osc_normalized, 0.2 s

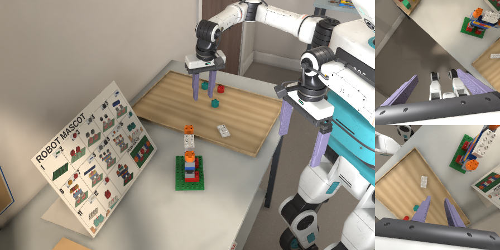R 431 -388 181, 0 -9 -100, 99 -12 1, 44. L 368 60 277, 0 0 -100, 0 -100 0, 128. Base. Camera 977 673 1001, -32 -71 -63, -91 42 0

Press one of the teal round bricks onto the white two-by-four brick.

[-0.198, -0.212, -0.066, 0.031, -0.006, 0.114, 0.31, 0.000, 0.000, 0.000, 0.000, 0.000, 0.000, -1.00, 0.000, 0.000, 0.000]
